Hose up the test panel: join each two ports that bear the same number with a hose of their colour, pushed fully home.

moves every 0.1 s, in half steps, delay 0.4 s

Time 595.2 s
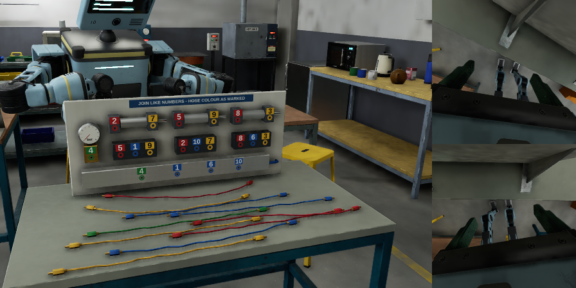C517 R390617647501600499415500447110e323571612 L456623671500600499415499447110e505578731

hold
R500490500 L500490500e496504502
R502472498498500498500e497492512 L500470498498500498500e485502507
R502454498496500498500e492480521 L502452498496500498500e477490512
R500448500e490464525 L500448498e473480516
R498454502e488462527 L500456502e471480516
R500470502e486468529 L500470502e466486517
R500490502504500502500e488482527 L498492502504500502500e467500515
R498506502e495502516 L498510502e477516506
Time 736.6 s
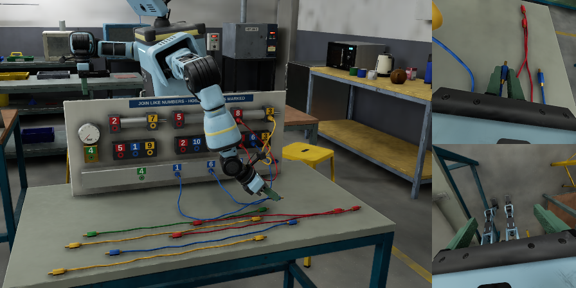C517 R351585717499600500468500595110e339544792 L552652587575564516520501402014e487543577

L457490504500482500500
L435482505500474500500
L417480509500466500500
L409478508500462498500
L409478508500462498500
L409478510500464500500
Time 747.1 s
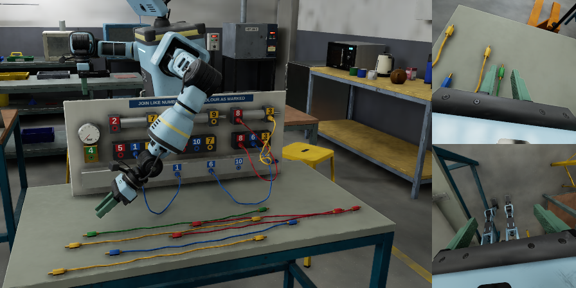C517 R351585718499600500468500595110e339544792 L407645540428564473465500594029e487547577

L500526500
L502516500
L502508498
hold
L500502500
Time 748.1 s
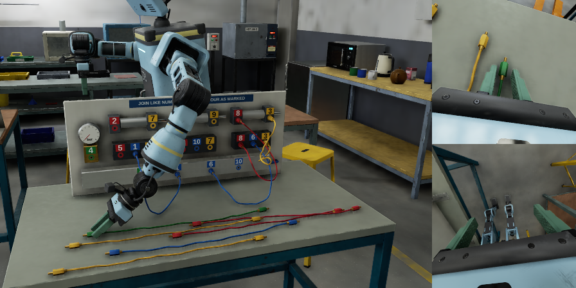C517 R351585718499600500468500595110e339544792 L404661539428564473465500594029e479561576

hold
hold
hold
hold
hold
L502478498
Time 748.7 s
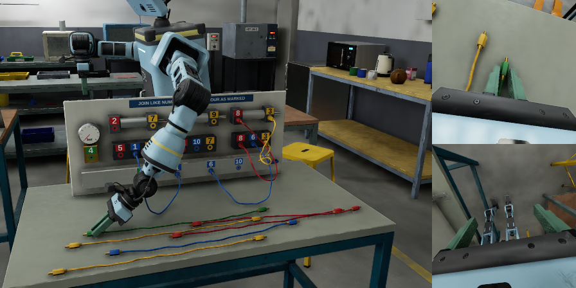C517 R351585718499600500468500595110e339544792 L403661540428564473465500594015e479561576

L506456501
L507440515500512500500
L510436529500524500500
L509442533500530500500
L507454535502530500500
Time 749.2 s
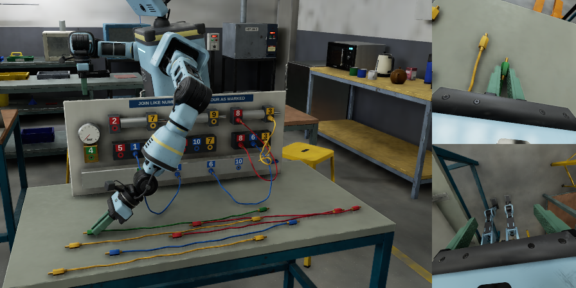C517 R351585717499600500468500595110e339544792 L404658539428564473465500594014e480560576

L507460535502532500500
L509460539500536500500
L509462541500538500500
L509462541502538500500
L509462541502538500500
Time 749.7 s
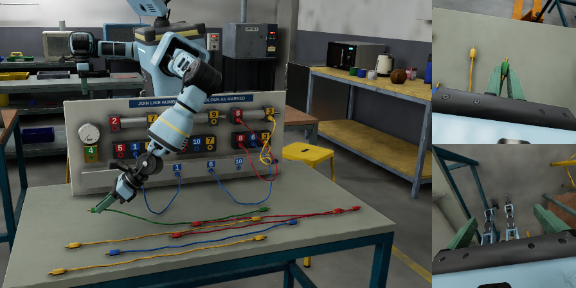C517 R351585717499600500468500595110e339544792 L406642547424564490487500599014e487547577

L509462541502536500500
L509462539500536500500
L505464539500538500500
L503468538502538500500
L499470536502536500500
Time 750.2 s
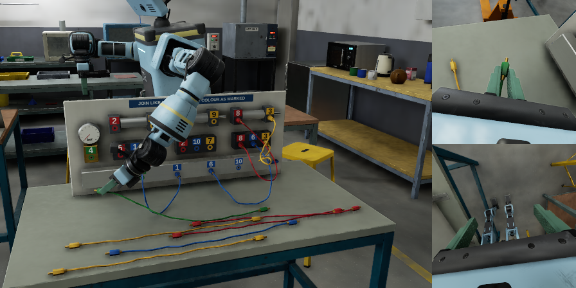C517 R351585717499600500468500595110e339544792 L409632558425564517523500597014e489538578

L495472536500536500500
L491476537500538500500
L485482537500538500500
L477488534502536500500
L471494532502536500500
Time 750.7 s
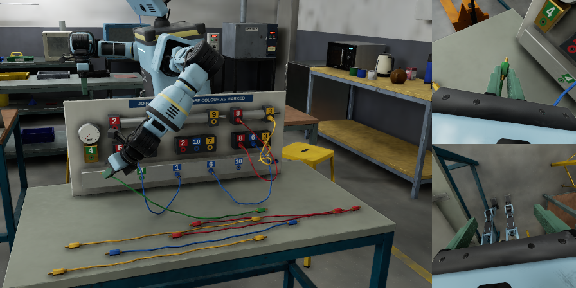C517 R351585717499600500468500595110e339544792 L410622569436564542555500584014e489533578

L465502531500536500500
L459506531500536500500
L453510536500536500500
L452510542500532500500
L458508551500524500500
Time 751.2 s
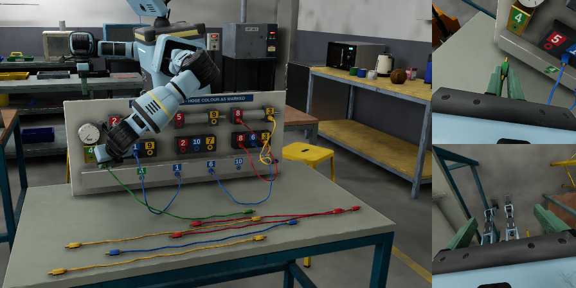C517 R351585717499600500468500595110e339544792 L404619578455564562581500559014e486540576

L467506553500516500500
L478504546
L489502533
L497502516
L500502504
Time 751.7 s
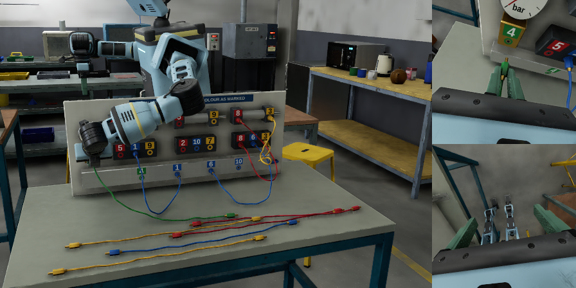C517 R351585717499600500468500595110e339544792 L392621590474564572594500533014e476561576

hold
hold
hold
hold
L498500504
